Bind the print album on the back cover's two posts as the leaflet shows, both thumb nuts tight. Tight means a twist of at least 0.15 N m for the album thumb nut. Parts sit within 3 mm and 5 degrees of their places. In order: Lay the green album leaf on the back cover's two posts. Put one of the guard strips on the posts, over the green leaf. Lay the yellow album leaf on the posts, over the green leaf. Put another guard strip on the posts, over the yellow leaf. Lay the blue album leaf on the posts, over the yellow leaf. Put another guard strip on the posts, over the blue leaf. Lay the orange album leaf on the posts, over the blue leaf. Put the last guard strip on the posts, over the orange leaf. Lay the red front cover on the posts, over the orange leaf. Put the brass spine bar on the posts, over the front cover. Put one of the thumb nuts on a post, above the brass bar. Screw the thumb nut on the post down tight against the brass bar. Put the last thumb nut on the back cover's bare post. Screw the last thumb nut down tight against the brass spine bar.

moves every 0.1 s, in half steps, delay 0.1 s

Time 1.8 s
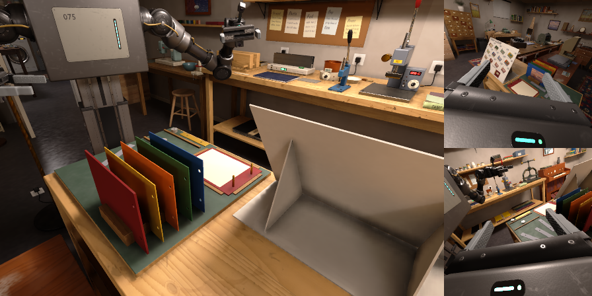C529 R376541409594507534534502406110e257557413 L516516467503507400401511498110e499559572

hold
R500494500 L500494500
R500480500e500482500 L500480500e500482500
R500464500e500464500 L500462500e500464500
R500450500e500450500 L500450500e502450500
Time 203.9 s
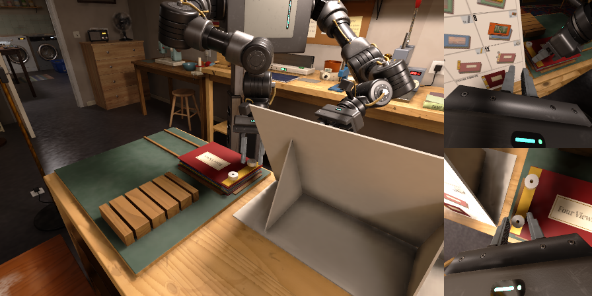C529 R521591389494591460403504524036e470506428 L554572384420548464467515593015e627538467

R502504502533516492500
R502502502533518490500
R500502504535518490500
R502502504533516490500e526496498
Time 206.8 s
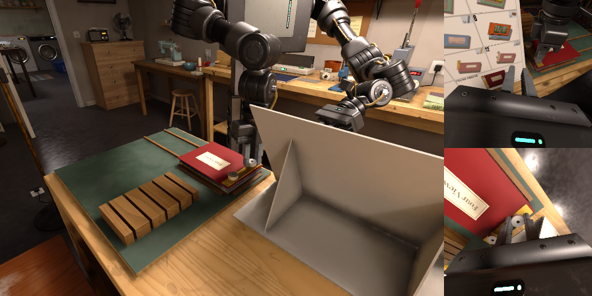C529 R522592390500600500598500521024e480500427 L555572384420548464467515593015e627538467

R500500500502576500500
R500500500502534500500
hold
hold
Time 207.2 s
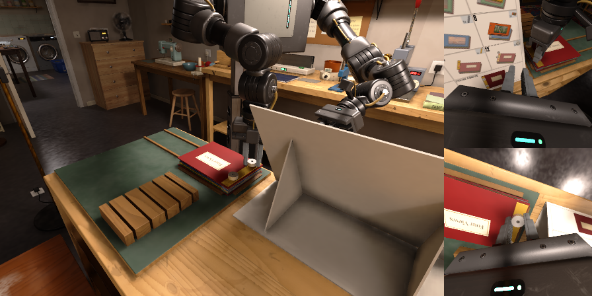C529 R522592390500600501597500477024e480503427 L555572384420548464467515593015e627538467

R500500500500452500510e504484496
R500500500500406500507
R500500500500382500500
R500500500500380500500
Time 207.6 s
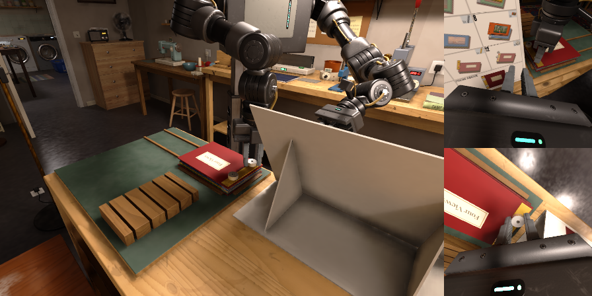C529 R522592390500600501599500517031e480500427 L555572384420548464467515593015e627538467

R500500500500378500500e510472497
R500498500500378500500
R500498500500378500500
R500498500500378500500e512472499
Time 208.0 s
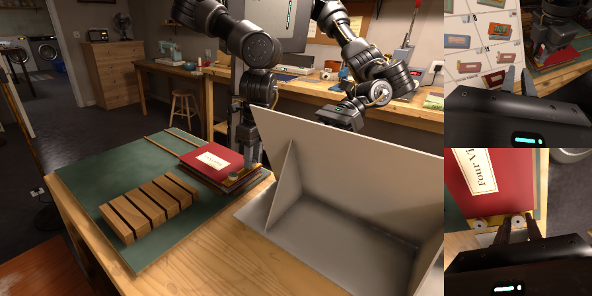C529 R522592390500600501555500584031e482495426 L555572384420548464467515593015e627539467

R500500500500376500500
R500500500500378500500
R500500500500378498500e500494500
R500500502500378498500e494502498
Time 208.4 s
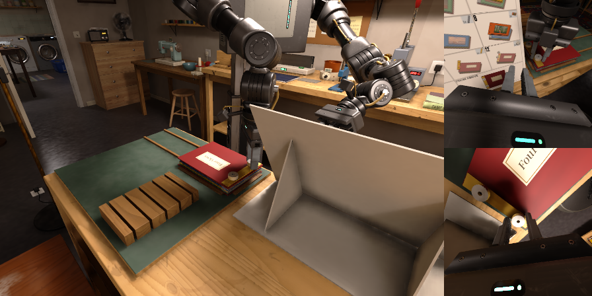C529 R522592390499600501485499599031e484490426 L555572384420548464467515593015e627538467

R500500502500380500500e496506498
R500500500500392500484
R500500500500470500500e496510500
R500498500500556500500
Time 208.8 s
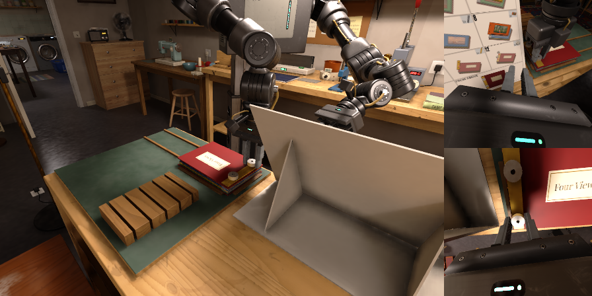C529 R522592390500600501415499553025e484490426 L554572384420548464467515593015e627539467

R500498500500610500500
R500498500500620500500
R500498500500622500500
R500498500500622500500
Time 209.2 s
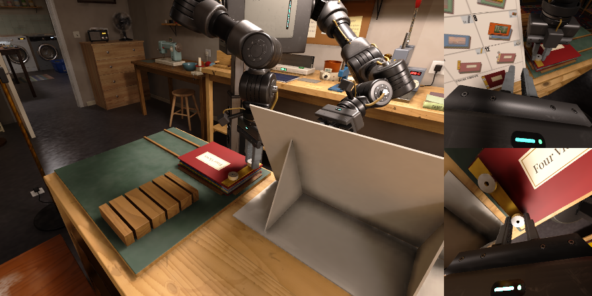C529 R522593390500600501469499595025e482495426 L554572383420548464467515593015e627538467

R500498500500622500500e496520500
R500498500500622502500e500510502
R500498500500622502500e504504500
R500498500500622500500e498500500
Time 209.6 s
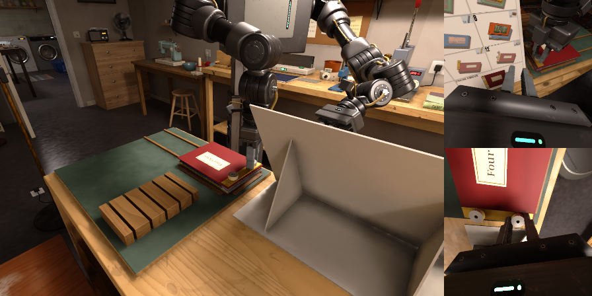C529 R522593390500600501541499591025e480500427 L555572383420548464467515593015e627538467

R500498500500622500500e502496498
R500498500500620500500
R500498500500622500500e498514500
R500498500500614502500
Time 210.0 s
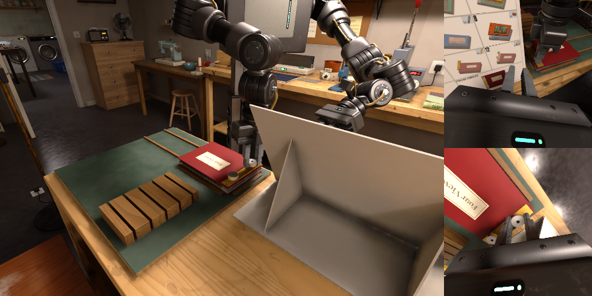C529 R522593390500600501597500522025e480500427 L555572383420548464467515593015e627538467

R500498502500576502500
R500498502500534500500
hold
hold
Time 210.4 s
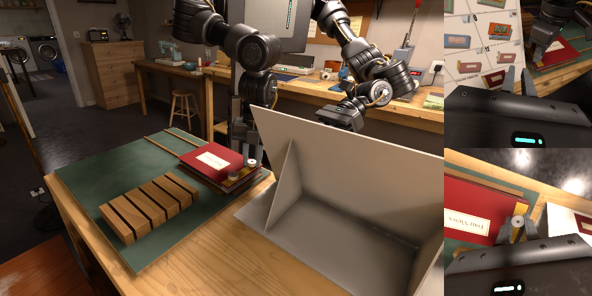C529 R522593390500600501597500478025e480503427 L555572383420548464467515593015e627538467

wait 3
R502498502
hold
hold
R502498502500454500510
R502498502500406500507
R502498502500380500500e504474498
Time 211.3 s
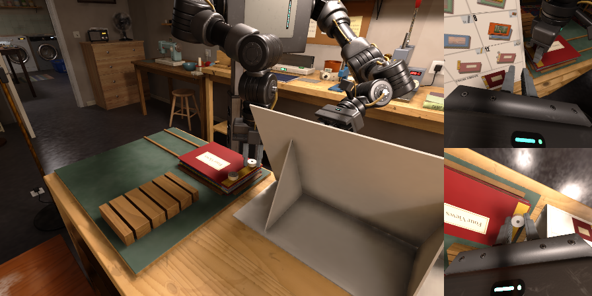C529 R522593390500600501600500496025e480503427 L554572383420548464467515593015e627538467

R502498502500378500500
R500498502500378500500
R498498500500378500500e504470500
R498500500500378500500
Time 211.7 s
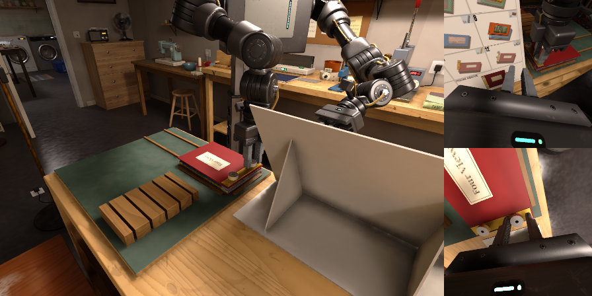C529 R522592390500600500570500571032e481498427 L555572384420548464467515593015e627538467

R498498500500380500500
R500500502500378500500e510472499
R500498500500378498500
R500500500502378500500e510488501
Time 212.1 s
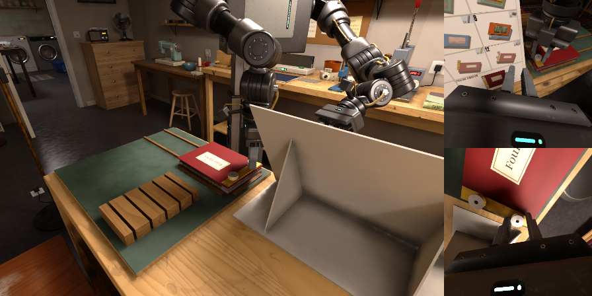C529 R522592390500600500505500600032e483492426 L555572384420548464467515593015e627538467

R500500500500378500500
R500500500500378500500e500504498
R500498500500392500483
R500500502500472500500
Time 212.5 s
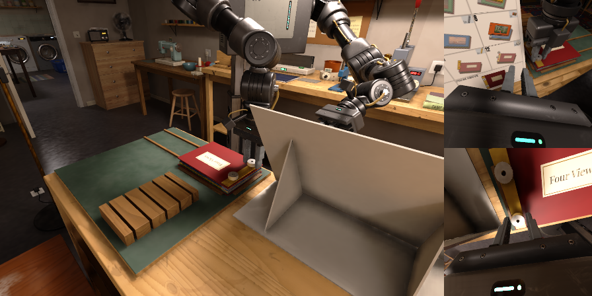C529 R522592390500600501423499564032e484490426 L555572383420548464467515593015e627539467

R500500500500556500500
R500500500500608500500
R500500500500622500500
R500500500500622500500
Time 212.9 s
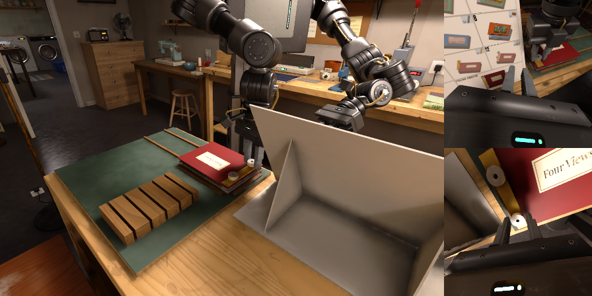C529 R522592390500600501450499587029e482493426 L555572384420548464467515593015e627538467

R500500502500622500500
R500500502500620500500
R498500502500622500500e496514500
R500500502500620500500e502502498
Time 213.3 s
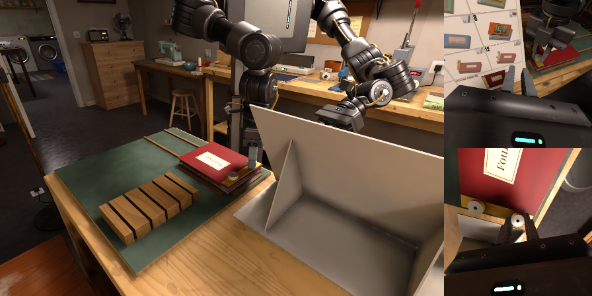C529 R522592390500600500531500595025e480499427 L555572383420548464467515593015e627538467

R500500502500622500500e502498498
R500500504500622500500e500500498
R500500504500622500500
R500500504500620500500
